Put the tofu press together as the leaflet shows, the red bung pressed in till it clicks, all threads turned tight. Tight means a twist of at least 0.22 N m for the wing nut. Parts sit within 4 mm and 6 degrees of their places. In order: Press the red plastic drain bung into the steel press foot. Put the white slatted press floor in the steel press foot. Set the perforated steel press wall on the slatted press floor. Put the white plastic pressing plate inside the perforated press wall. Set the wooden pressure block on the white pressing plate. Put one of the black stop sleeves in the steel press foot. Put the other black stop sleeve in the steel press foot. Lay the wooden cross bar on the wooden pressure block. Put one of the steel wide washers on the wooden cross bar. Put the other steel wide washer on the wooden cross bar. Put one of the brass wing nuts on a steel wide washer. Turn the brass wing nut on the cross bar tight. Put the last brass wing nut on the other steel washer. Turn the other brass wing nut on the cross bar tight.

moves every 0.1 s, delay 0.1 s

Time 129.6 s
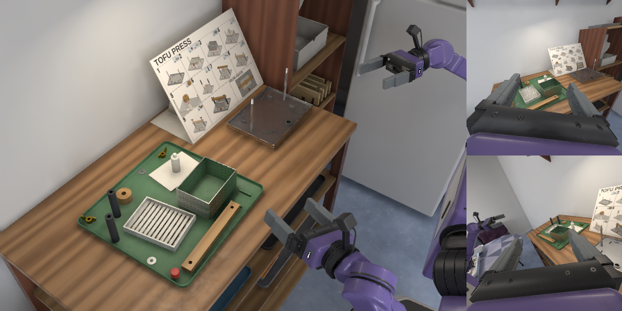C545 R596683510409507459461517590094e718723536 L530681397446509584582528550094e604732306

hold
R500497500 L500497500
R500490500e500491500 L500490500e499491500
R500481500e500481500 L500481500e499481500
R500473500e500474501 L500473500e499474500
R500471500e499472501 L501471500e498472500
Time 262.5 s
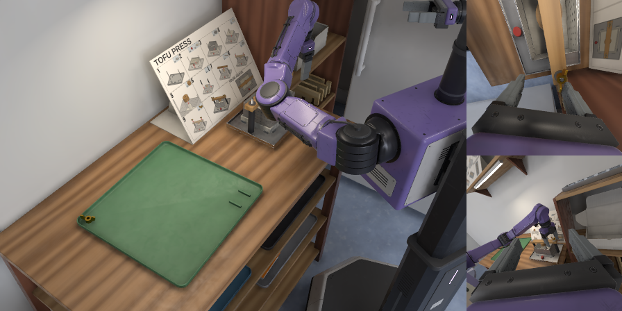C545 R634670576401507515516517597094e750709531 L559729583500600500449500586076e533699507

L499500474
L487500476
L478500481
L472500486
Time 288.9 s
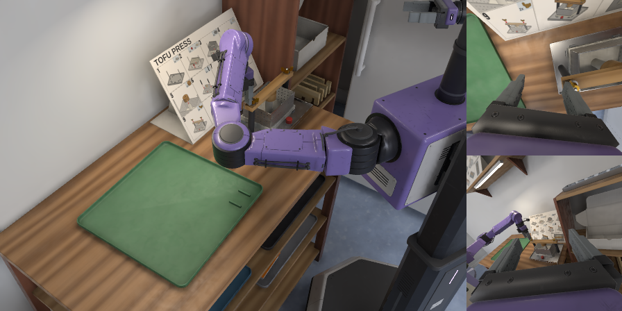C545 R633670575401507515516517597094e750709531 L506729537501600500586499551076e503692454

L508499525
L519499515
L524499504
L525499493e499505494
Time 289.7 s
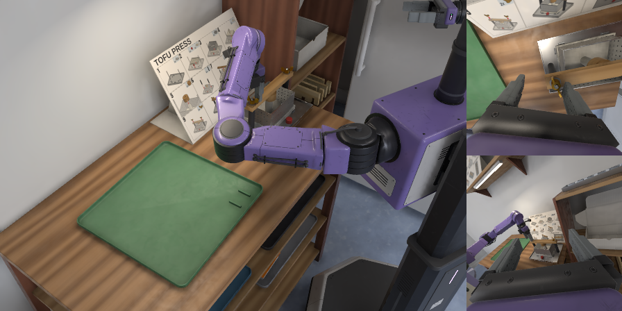C545 R634670576401507515516517597094e750709531 L515729539500600500586500551076e503693459

L486500478
L478501489
L475501502
L476500514
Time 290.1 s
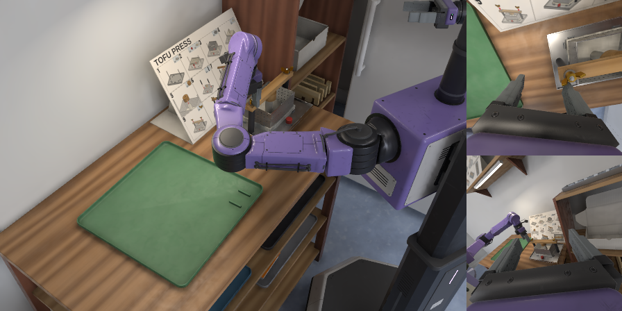C545 R634670576401507515516517597094e750709531 L511729533500600501586499551076e503692451

L478500522
L485500527
L496500529
L509500524
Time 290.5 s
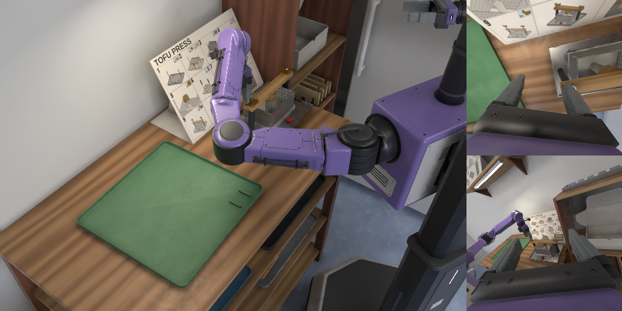C545 R633670576401507515516517597094e750709531 L505729540501600500586499551076e503692456

L520499517
L524499506
Re500501500 L525499494e499506496
L520500487
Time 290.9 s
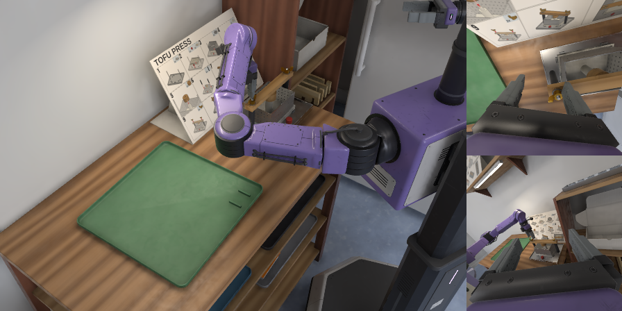C545 R633670576401507515516517597094e750709531 L510729545500600500586500551075e504691463

L512500488
L508500494500496499500
L509500502499489499500
L512502507499483499500
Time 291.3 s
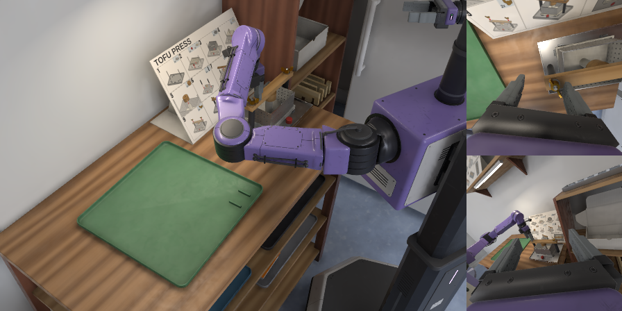C545 R634670575401507515516517597094e750710531 L515729541500600501585500553076e503693460

L514503509499479500500
L513503507500480500468
L508502504500483500500
L503501502500488500500
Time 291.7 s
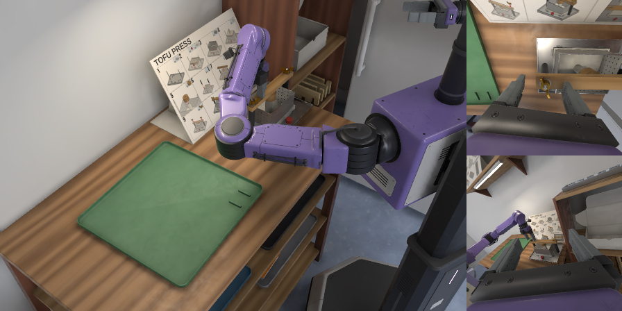C545 R634670576401507515516517597094e750710531 L519730544500600500570500571059e504694464

hold
L500500500
hold
hold
